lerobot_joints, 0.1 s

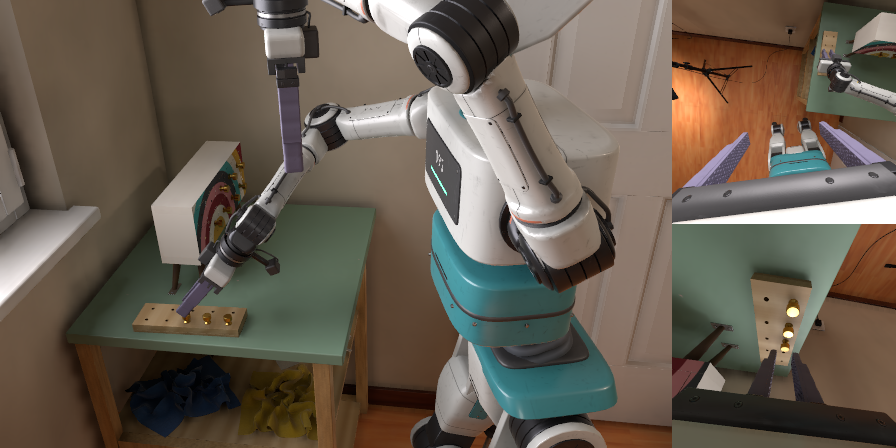R joints 71 41 -97 96 30 -65 -92, 608 -235 825, 63 -15 -76, 23 97 0, 28. L joints 152 9 -114 75 -29 99 -123, 372 28 1275, 0 0 -100, 0 -100 0, 128. Torso joints 377. Base. Camera 386 891 1630, -7 -87 -49, -99 10 -4
{"right_j1.pos": 70.7, "right_j2.pos": 41.1, "right_j3.pos": -96.9, "right_j4.pos": 96.2, "right_j5.pos": 30.3, "right_j6.pos": -65.2, "right_j7.pos": -91.8, "right_grip.pos": 22, "left_j1.pos": 151.7, "left_j2.pos": 8.6, "left_j3.pos": -114.5, "left_j4.pos": 74.7, "left_j5.pos": -29.4, "left_j6.pos": 98.8, "left_j7.pos": -122.9, "left_grip.pos": 100, "t1.pos": 377.2, "forward.pos": 0.0, "left.pos": 0.0, "turn_left.pos": 0.0}

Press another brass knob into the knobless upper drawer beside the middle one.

{"right_j1.pos": 69.2, "right_j2.pos": 40.5, "right_j3.pos": -97.3, "right_j4.pos": 94.9, "right_j5.pos": 28.8, "right_j6.pos": -64.0, "right_j7.pos": -90.9, "right_grip.pos": 22, "left_j1.pos": 151.7, "left_j2.pos": 8.6, "left_j3.pos": -114.5, "left_j4.pos": 74.7, "left_j5.pos": -29.4, "left_j6.pos": 98.9, "left_j7.pos": -122.9, "left_grip.pos": 100, "t1.pos": 377.2, "forward.pos": 0.1, "left.pos": -0.1, "turn_left.pos": 0.0}
